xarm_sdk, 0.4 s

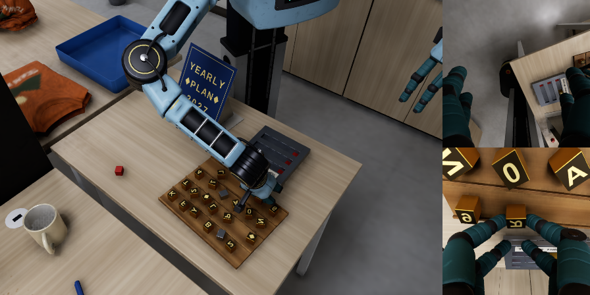R 375 -263 39, -19 38 -90, -90 -44 0, 18, tips 19 -17 131, 19 17 131, -19 14 131, -19 -14 131. L 511 38 361, 0 0 -100, 0 -100 0, 112, tips 19 66 131, 19 -66 131, -19 -66 131, -19 66 131. Base. Camera 811 -626 836, -59 32 -75, 47 88 0
right.set_servo_cartesian([375.2, -263.5, 38.8, 180.0, 25.3, -63.9])
right.set_gripper_position(139)
right.move_thumb(18.6, -17.1, 131.3)
right.move_index(18.6, 17.3, 131.3)
right.move_middle(-18.6, 14.0, 130.6)
right.move_ring(-18.6, -14.3, 130.6)
left.set_servo_cartesian([510.6, 37.8, 360.5, -179.9, 0.1, 0.0])
left.set_gripper_position(850)
left.move_thumb(18.6, 66.1, 131.0)
left.move_index(18.6, -66.1, 131.0)
left.move_middle(-18.6, -66.1, 131.0)
left.move_ring(-18.6, 66.2, 131.0)
base.move(0.0, 0.0, 0.0)

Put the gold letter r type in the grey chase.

right.set_servo_cartesian([373.6, -261.7, 57.7, 180.0, 25.3, -62.8])
right.set_gripper_position(9)
right.move_thumb(18.6, -1.4, 125.3)
right.move_index(18.6, -6.3, 120.8)
right.move_middle(-18.6, -5.6, 122.2)
right.move_ring(-18.6, 5.1, 122.0)
left.set_servo_cartesian([510.7, 37.5, 360.5, -179.9, 0.1, 0.0])
base.move(0.0, 0.1, 0.0)
